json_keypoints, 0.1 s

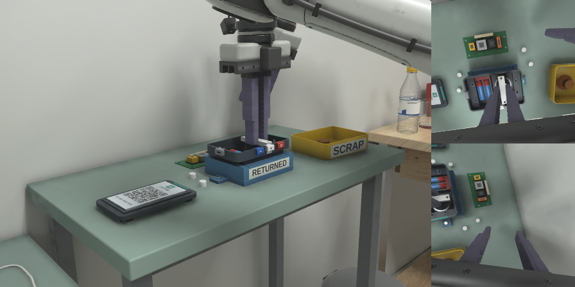R 565 -101 96, 34 12 -93, 77 -60 20, 58. L 470 46 62, 0 0 -100, -28 -96 0, 13. Base. Camera 97 722 257, 55 -80 -26, -83 -56 -3
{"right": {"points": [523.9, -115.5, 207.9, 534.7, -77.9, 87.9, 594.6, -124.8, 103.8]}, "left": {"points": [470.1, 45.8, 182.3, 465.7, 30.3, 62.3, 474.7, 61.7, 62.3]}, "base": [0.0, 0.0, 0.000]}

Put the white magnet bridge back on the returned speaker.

{"right": {"points": [523.8, -115.5, 207.9, 534.6, -77.9, 87.9, 594.5, -124.8, 103.8]}, "left": {"points": [470.2, 45.9, 173.1, 467.5, 36.3, 53.1, 473.0, 55.5, 53.1]}}
